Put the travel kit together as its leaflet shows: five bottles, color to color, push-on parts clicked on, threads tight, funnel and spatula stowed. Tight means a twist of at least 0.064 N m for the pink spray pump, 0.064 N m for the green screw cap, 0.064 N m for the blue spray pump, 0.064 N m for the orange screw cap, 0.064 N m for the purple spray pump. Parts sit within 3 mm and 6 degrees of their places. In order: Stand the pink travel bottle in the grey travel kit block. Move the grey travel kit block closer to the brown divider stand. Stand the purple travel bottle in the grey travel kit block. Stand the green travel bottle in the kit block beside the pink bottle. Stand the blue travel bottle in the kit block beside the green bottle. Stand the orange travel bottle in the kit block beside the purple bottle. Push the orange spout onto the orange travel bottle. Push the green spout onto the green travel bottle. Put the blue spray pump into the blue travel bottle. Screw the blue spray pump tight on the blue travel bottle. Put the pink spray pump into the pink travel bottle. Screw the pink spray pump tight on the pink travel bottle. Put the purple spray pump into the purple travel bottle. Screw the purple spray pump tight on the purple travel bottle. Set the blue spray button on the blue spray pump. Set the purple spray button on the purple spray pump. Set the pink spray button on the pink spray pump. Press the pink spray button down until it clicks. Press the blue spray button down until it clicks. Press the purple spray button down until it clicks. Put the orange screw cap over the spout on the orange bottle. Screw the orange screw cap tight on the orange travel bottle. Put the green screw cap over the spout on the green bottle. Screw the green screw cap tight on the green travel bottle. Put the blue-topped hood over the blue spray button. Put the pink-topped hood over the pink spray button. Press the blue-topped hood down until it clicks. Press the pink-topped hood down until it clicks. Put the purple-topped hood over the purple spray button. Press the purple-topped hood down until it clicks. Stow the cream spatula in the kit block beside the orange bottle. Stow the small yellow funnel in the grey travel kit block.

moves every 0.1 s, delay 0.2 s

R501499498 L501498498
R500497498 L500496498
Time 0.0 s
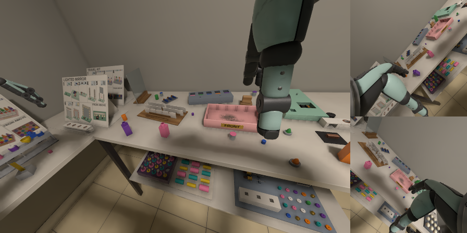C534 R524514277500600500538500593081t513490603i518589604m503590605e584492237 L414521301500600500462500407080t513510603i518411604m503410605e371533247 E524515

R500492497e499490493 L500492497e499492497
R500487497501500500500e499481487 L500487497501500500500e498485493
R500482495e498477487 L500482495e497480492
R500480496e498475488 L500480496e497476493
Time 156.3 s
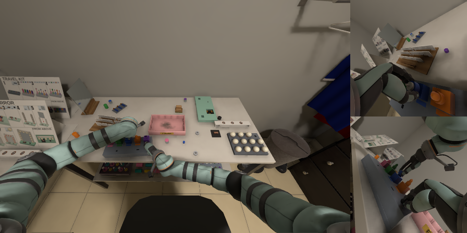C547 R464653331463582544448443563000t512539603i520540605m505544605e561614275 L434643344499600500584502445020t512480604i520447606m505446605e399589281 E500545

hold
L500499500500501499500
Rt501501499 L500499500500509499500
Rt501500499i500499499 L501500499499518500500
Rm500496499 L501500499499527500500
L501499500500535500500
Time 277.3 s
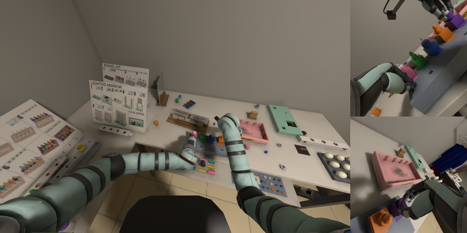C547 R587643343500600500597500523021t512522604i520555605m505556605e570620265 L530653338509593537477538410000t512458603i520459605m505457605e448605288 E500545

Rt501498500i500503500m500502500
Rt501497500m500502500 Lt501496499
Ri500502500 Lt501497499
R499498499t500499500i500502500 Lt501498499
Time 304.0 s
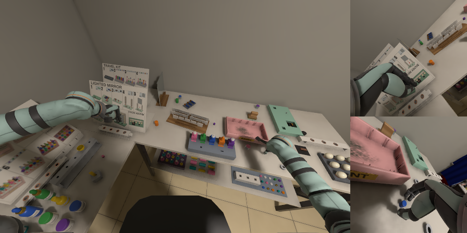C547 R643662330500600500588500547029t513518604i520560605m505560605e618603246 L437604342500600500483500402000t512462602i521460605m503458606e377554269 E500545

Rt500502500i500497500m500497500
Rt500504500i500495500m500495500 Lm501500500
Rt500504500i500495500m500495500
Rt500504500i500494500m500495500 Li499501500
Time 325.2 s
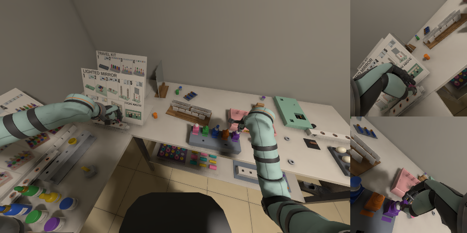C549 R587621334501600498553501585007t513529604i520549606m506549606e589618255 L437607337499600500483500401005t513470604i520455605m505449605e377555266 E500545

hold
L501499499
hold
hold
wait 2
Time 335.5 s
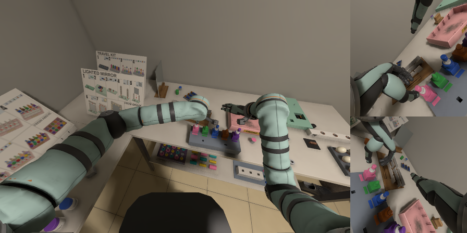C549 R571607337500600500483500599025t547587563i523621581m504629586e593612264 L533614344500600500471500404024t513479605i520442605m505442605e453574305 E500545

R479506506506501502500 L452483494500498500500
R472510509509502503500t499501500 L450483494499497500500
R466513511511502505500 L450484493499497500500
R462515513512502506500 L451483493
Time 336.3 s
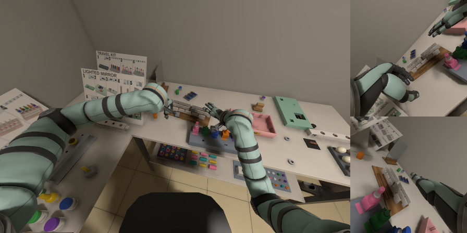C549 R548617347490596525489474596025t547587563i523621581m504629586e581619257 L494599340500600500477501403024t513479605i520442605m505442605e418568303 E500545

R465518513512501505500e496501499 L454484494500497501500
R473520509509501504500e500500501 L458485495499498501500
R484519505506500503500e501500499 L467488495
R494516501 L477491496500499500500
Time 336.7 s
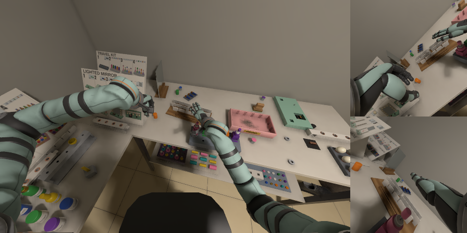C549 R532625354484589542494456590025t547587563i523621581m504629586e577621254 L474592338501600501481501402024t513479605i520442605m505442605e400562294 E500545

R500511499 L487495498
R501505499 L496497498
hold
hold
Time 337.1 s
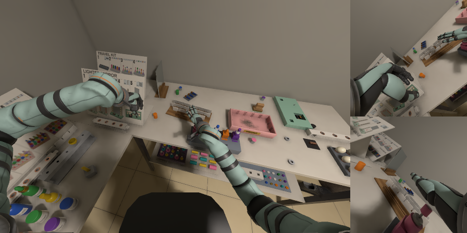C549 R529632355482587546494453588025t547587563i523621581m504629586e577621253 L464589337501600500482501402024t513479605i520442605m505442605e391558286 E500545

hold
hold
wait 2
R502499499 L502498499
hold
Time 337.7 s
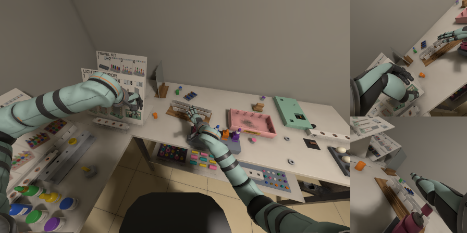C549 R529632355482587546494453588025t547587563i523621581m504629586e577621253 L464589337501600500482500402024t513479605i520442605m505442605e391558286 E500545

R502498499
hold
hold
R500503499
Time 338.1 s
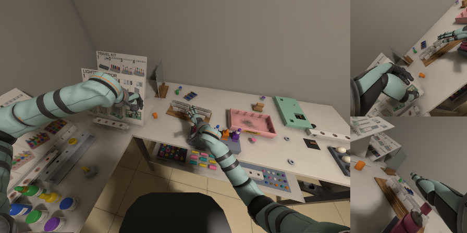C549 R529632355482587545494453588025t547587563i523621581m504629586e577621253 L465589337501600500482500402024t513479605i520442605m505442605e391558287 E500545

R500508499
R500509499
R500509500
R500508500
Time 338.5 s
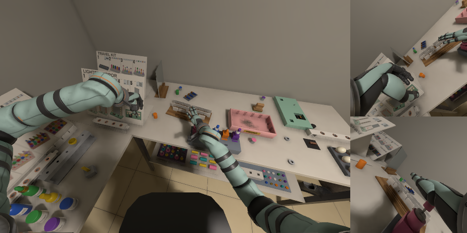C549 R529635355482587545494453588025t547587563i523621581m504629586e577622253 L465589337501600500482500402024t513479605i520442605m505442605e391558287 E500545

R501507499
R501507499
R500509499
R500511500
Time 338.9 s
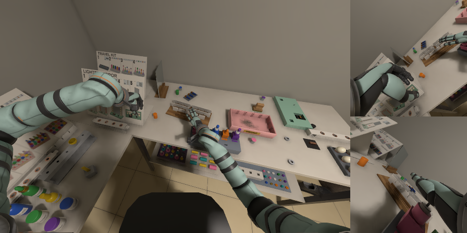C549 R529638355482587545494453588025t547587563i523621581m504629586e577622253 L465589337501600500482500402024t513479605i520442605m505442605e391558287 E500545

R500513500
hold
hold
R501503501
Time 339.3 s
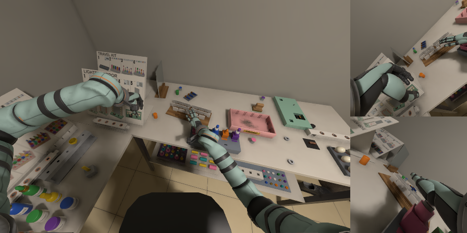C549 R529640356482588544494454589025t547587563i523621581m504629586e577622253 L465589337501600500482501402024t513479605i520442605m505442605e392558288 E500545

R501496501
R500490501503501501500
R500484499
R501482498
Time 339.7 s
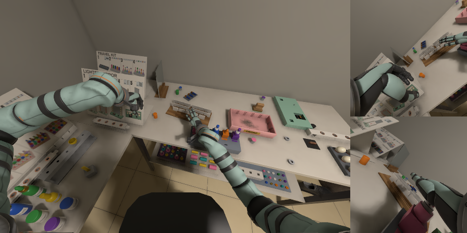C549 R529638355483588544494454589025t547587563i523621581m504629586e576622252 L465590337501600500482500402024t513479605i520442605m505442605e391558287 E500545

R501485498
R501491498
Re504499503
R500499500
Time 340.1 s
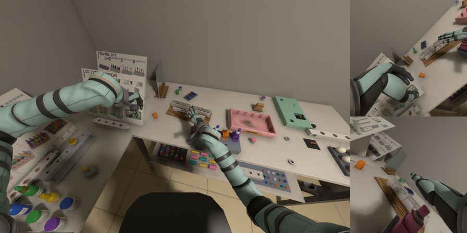C549 R529632355482587546494453588025t547587563i523621581m504629586e577622253 L465589337501600500482500402024t513479605i520442605m505442605e391558287 E500545

hold
hold
hold
hold
hold
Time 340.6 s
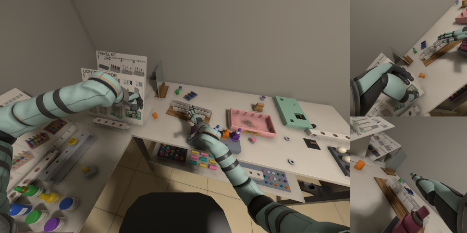C549 R529632355482587546494453588025t547587563i523621581m504629586e577621253 L465589337501600500482500402024t513479605i520442605m505442605e391558287 E500545

hold
R501504499
R501510499
R501511499
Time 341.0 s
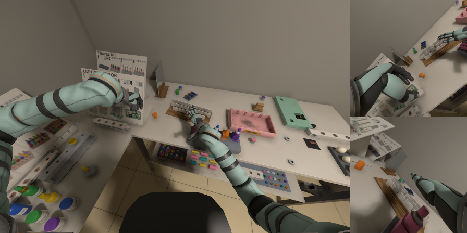C549 R529632355482587546494453588025t547587563i523621581m504629586e577621253 L465589337501600500482500402024t513479605i520442605m505442605e391558287 E500545

R501509499
R500509499
R500509499
R501509499
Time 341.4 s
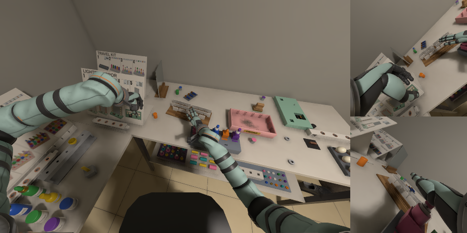C549 R529638355483587546494453588025t547587563i523621581m504629586e577622252 L465589337501600500482500402024t513479605i520442605m505442605e391558287 E500545

R501510499
R501510499
R501509500500500501500 L501500501
R501503501
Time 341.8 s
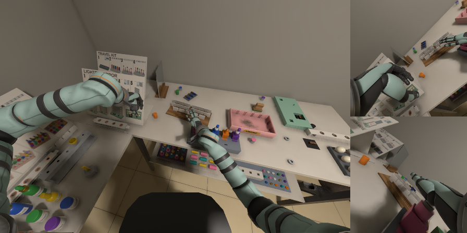C549 R529639356483587545494453588025t547587563i523621581m504629586e577622253 L465589337501600501482501402024t513479605i520442605m505442605e392558288 E500545

R501497501
R501490501
R501484499
R500482498
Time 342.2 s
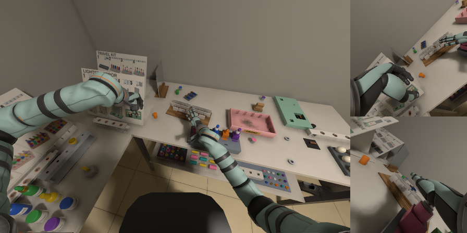C549 R529638355482588544494454589025t547587563i523621581m504629586e577622253 L465589337501600500482500402024t513479605i520442605m505442605e392558287 E500545

R500485498
R500491499
hold
hold
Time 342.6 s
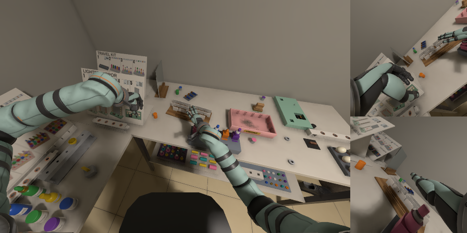C549 R529632355482587545494453588025t547587563i523621581m504629586e577621253 L465589337501600500482500402024t513479605i520442605m505442605e391558287 E500545

hold
hold
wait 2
R502492499
R504485498500501500500
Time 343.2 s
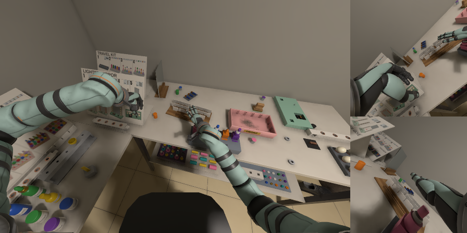C549 R529632355482587545494453588025t547587563i523621581m504629586e577621253 L465589337501600500482500402024t513479605i520442605m505442605e391558287 E500545

R512484497500504500500
R521486496500508500500
R532491494501511500500e503502489
R541497493501514500500e505503485
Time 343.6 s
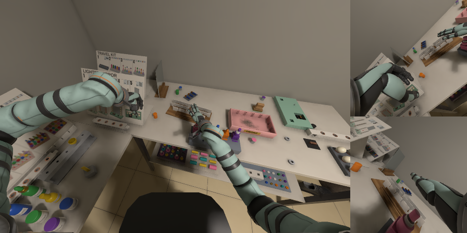C549 R532628354483587546497453588025t547587563i523621581m504629586e577621253 L465589337501600500482500402024t513479605i520442605m505442605e391558287 E500545

R544499492500515500500
R543500492500515500500
R533505494500512499500
R521511496500508499500
